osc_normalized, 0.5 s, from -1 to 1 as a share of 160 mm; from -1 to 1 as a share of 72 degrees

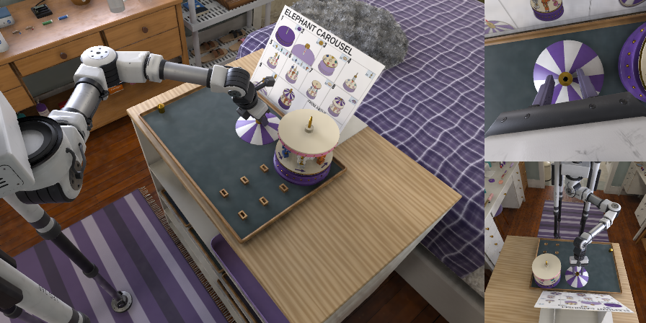R 833 122 49, 42 9 -90, 21 -98 0, 44. Base. Camera 364 -550 858, 32 53 -79, 86 -51 0

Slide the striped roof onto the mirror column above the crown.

[0.000, 0.000, 0.026, 0.000, 0.000, 0.000, 1.00, 0.000, 0.000, 0.000]
